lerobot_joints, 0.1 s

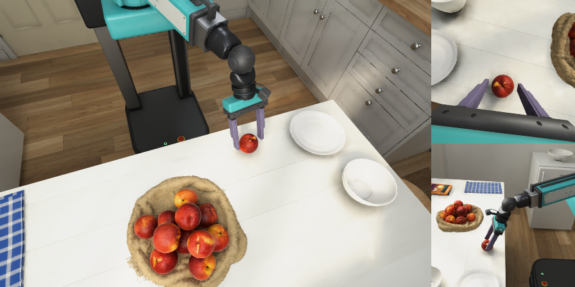R joints -22 81 28 -6 -59 17, 652 216 51, 37 5 -93, 13 -99 -1, 82. Torso joints 626. Camera 1019 -49 695, -51 20 -84, 34 94 2
{"j1.pos": -21.8, "j2.pos": 80.9, "j3.pos": 27.5, "j4.pos": -5.9, "j5.pos": -59.5, "j6.pos": 16.7, "grip.pos": 64, "t1.pos": 626.1}

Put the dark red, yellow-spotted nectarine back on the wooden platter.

{"j1.pos": -21.8, "j2.pos": 79.0, "j3.pos": 34.3, "j4.pos": -6.0, "j5.pos": -57.6, "j6.pos": 16.9, "grip.pos": 63, "t1.pos": 626.1}
